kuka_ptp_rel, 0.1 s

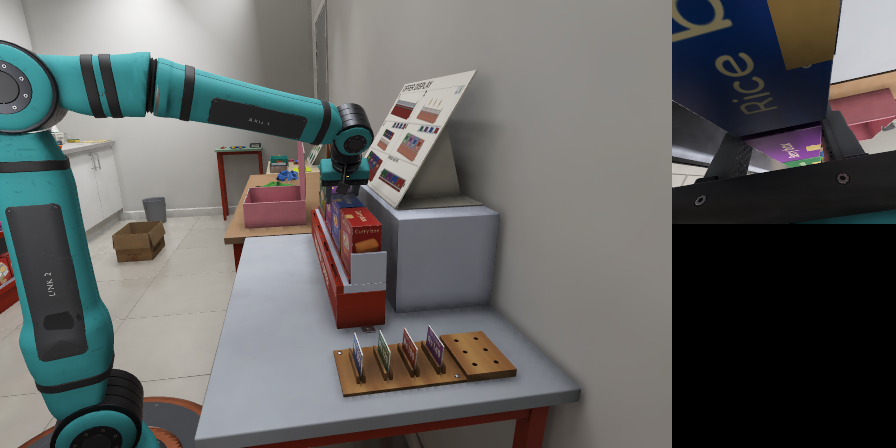R joints -29 -5 108 39 70 -85, 502 392 181, -14 60 -79, -98 -22 0, 53. Camera 563 -544 399, -8 95 -29, 100 7 -2

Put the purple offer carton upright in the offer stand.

PTP_REL {A1 -0.03, A2 -0.06, A3 0.03, A4 -0.10, A5 -0.16, A6 -0.06}
GRIP(76.3)
